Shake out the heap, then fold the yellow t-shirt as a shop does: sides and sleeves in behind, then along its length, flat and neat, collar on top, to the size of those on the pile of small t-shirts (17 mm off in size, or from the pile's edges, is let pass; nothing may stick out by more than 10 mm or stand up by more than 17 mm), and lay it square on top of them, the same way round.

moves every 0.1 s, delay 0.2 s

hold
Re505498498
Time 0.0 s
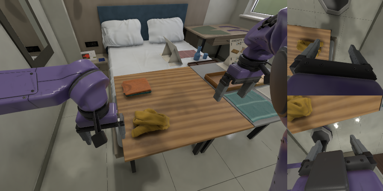C542 R583582336500600500598500519094e539513266 L472594301500600500402500481094e399531259 E489542

R500500500e513494494
Re518492491
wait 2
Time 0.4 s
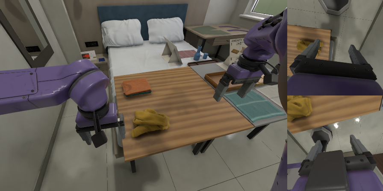C542 R583582336500600500598500519094e541512265 L472594301500600500402500481094e399531259 E489542

hold
hold
hold
B500500497
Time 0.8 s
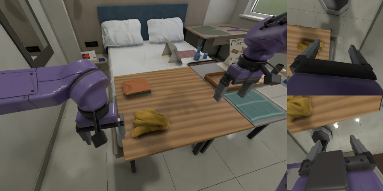C542 R583582336500600500598500519094e544511264 L472594301500600500402500481094e399531259 E489542

B501500490
B501500482
B502500473
R501500500 L501500500 B502500465
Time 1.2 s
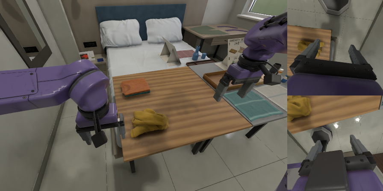C542 R583582337500600500598500519094e544511264 L472594301500600500402500481094e399531259 E489542

B503500458
R501500499 B504500451
R501500499 L501500500 B504500445
B504500439
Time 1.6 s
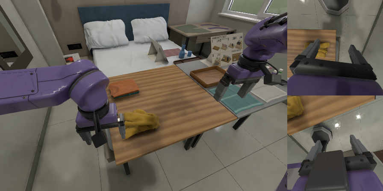C542 R583582336500600500598500519094e543511264 L472594301500600500402500481094e399531257 E489542

B505500434
B505500428
R501500500 B505500424
L501500500 B505500421
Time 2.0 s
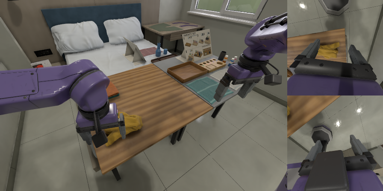C542 R583582336500600500598500519094e543511265 L472594301500600500402500481094e398531256 E489542

B506500419
B506500417
B506500416
B506499416
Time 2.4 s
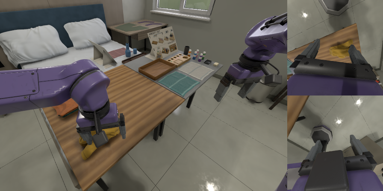C542 R583582336500600500598500519094e543511265 L472594301500600500402500481094e398531256 E489542

B506500417
B506500419
B506500421
B506500424
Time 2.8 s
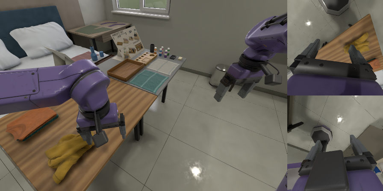C542 R583582336500600500598500519094e543511265 L472594301500600500402500481094e398531256 E489542

B505500428
B504500433
B504500438
B504500445
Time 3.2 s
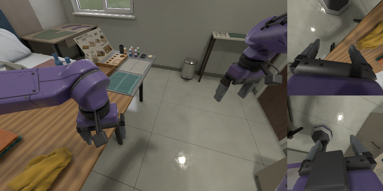C542 R583582336500600500598500519094e543511264 L472594301500600500402500481094e398531256 E489542

B504500451
L499500500 B503500458
R499500500 B503500466
L499499499 B502500474
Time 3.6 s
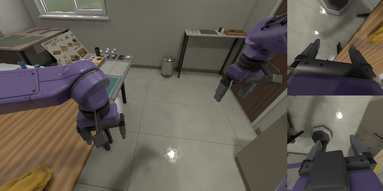C542 R583582336500600500598500519094e543511264 L472594301500600500402500481094e399531258 E489542

B502500482
R498499500 B501500490
R498499501 L499500500 B503500497
B511500500
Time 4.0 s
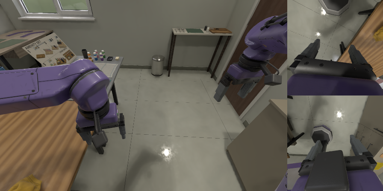C542 R583582336500600500598500519094e544511264 L472594301500600500402500481094e399531259 E489542

R499500501 B523500501
B536500500
L499502505 B547500499
B556500499
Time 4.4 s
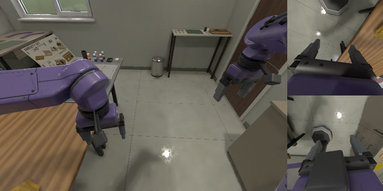C542 R583582337500600501598500519094e544511264 L472594301500600501402500481094e399531259 E489542

B561500499
B564500500
B563500500
B559500500
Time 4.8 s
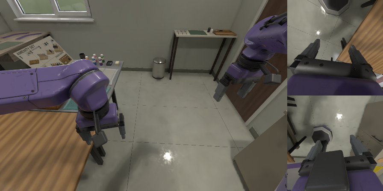C542 R583582336500600500598500519094e545511260 L472594301500600500402500481094e400531256 E489542

B552500500
B543500500
B532500500
B519500500
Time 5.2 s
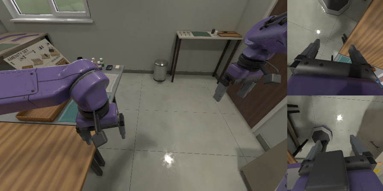C542 R583582336500600500598500519094e545511260 L472594301500600500402500481094e400531256 E489542

B507500501
B501500506
B500500514
B501500523
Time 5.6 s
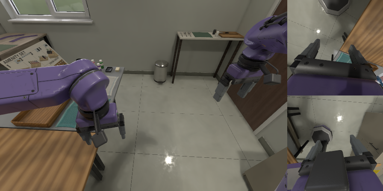C542 R583582336500600500598500519094e544511263 L472594301500600500402500481094e399531259 E489542

B502500530
R498501502 B502500536
L499500500 B503500543
R499499499 B503500550
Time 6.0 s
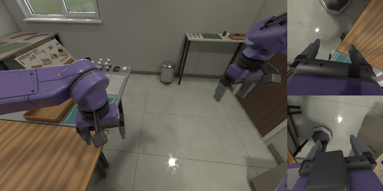C542 R583582336500600500598500519094e545511263 L472594301500600500402500481094e400531260 E489542

B503500556
B504500561
L499500500 B505500566
B505500571
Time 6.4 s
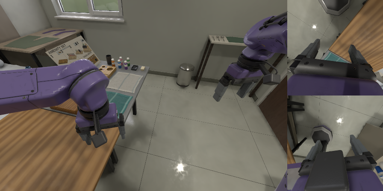C542 R582582337500600500598500519094e545511263 L472594301500600500402500481094e400531262 E489542

B504500575
R499500500 B505500578
B505500580
L499500499 B505500583
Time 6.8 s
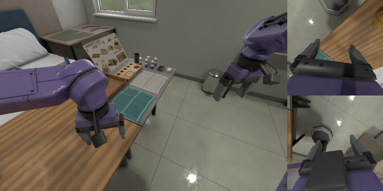C542 R582582337500600500598500519094e545511262 L472594301500600500402500481094e400531262 E489542

B505500584
B506500584
R500499499 B506500584
B505500584
